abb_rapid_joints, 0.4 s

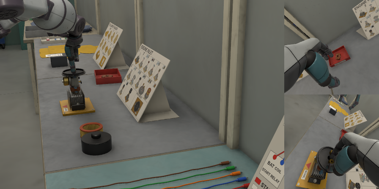R joints 162 51 -133 122 -51 37 147, 590 -107 204, -1 0 -100, 20 98 0, 9, tips 22 37 153, 24 78 155, 9 54 82. L joints 94 71 -36 127 73 -93 44, 613 338 306, 0 0 -100, -100 5 0, 80, tips 21 -8 153, 34 -108 155, 9 -108 154. Torso joints 384. Base. Camera 382 -1827 628, 28 91 -31, 95 -31 -3
T_ROB_R: MoveAbsJ [162.4,50.7,-132.5,121.6,-51.2,37.4,146.7], vmax, fine, tool0;
T_ROB_R: g_MoveTo 8.6;
T_ROB_R: Set_thumb [21.9,37.5,152.7];
T_ROB_R: Set_index [24.2,78.4,154.6];
T_ROB_R: Set_middle [8.5,54.5,81.7];
T_ROB_L: MoveAbsJ [94.5,71.4,-35.5,127.2,73.3,-93.1,44.0], vmax, fine, tool0;
T_ROB_L: g_MoveTo 79.6;
T_ROB_L: Set_thumb [21.1,-8.2,153.3];
T_ROB_L: Set_index [33.6,-108.2,154.5];
T_ROB_L: Set_middle [9.1,-108.3,154.4];
Set_torso [383.8];
Set_base [0.0,0.0,0.0];

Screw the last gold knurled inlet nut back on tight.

T_ROB_R: MoveAbsJ [148.8,46.1,-116.6,108.4,-36.6,67.2,103.3], vmax, fine, tool0;
T_ROB_R: g_MoveTo 9.5;
T_ROB_R: Set_thumb [21.1,36.1,152.7];
T_ROB_R: Set_index [23.2,79.4,154.6];
T_ROB_R: Set_middle [8.5,52.5,86.7];
T_ROB_L: MoveAbsJ [94.3,71.6,-35.4,127.2,73.5,-92.9,43.9], vmax, fine, tool0;
T_ROB_L: g_MoveTo 79.5;
T_ROB_L: Set_thumb [21.2,-7.9,153.3];
T_ROB_L: Set_index [34.1,-108.3,154.5];
T_ROB_L: Set_middle [9.1,-108.4,154.5];
Set_base [-0.1,0.1,0.0];
